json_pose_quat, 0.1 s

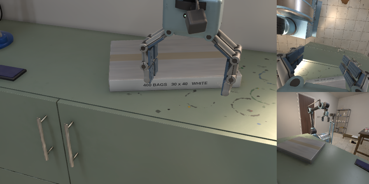R 303 428 252, 0 0 -100, 0 100 0, 120. Camera -199 339 549, 80 29 -53, 33 -94 -1
{"arm": {"position": [0.303, 0.428, 0.252], "rotation": [0.000, 0.000, -1.000, -0.001], "gripper": 0.120}}

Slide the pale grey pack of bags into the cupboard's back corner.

{"arm": {"position": [0.303, 0.428, 0.253]}}
